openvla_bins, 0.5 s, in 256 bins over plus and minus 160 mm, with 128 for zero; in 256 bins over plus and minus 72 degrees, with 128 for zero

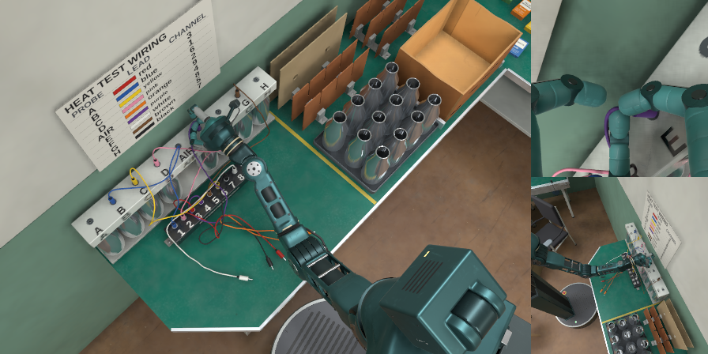R -198 -159 1410, -64 -41 65, 31 63 71, 10, tips 0 -22 137, 7 4 133, -8 5 134. Base. Camera 1505, 1 -39 -92

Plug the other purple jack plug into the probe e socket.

129 127 124 128 128 128 15 128 129 128 132 130 129 123 131 130 128 128 128
